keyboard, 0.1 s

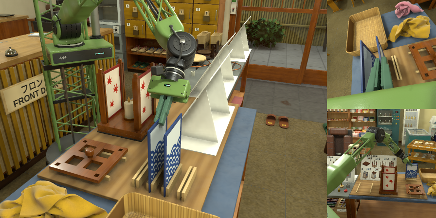R -13 370 664, -28 67 -69, -93 0 37, 3. Base. Camera 566, 0 43 90, 100 -1 0

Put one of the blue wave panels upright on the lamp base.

> r3 x3
